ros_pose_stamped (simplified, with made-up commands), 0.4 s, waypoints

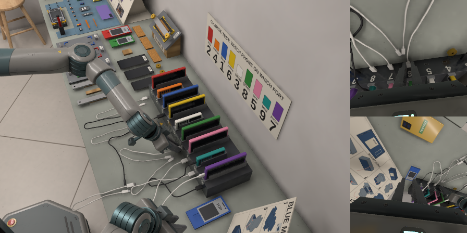R 593 -452 210, 51 14 -85, -26 96 0, 25. L 746 -88 38, 54 0 -84, -1 100 0, 15. Base. Camera 435 -800 1122, 26 60 -75, 92 -40 0
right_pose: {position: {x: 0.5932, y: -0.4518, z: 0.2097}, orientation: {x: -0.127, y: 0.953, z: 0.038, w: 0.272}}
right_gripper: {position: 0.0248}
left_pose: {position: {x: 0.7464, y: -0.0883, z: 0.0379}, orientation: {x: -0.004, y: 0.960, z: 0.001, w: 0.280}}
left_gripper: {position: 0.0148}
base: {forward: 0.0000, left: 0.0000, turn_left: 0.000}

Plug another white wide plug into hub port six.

right_pose: {position: {x: 0.5930, y: -0.4519, z: 0.2099}, orientation: {x: -0.127, y: 0.953, z: 0.038, w: 0.272}}
left_pose: {position: {x: 0.7465, y: -0.0888, z: 0.0377}, orientation: {x: -0.003, y: 0.960, z: 0.001, w: 0.281}}
left_gripper: {position: 0.0258}
base: {forward: -0.0001, left: 0.0000, turn_left: 0.000}
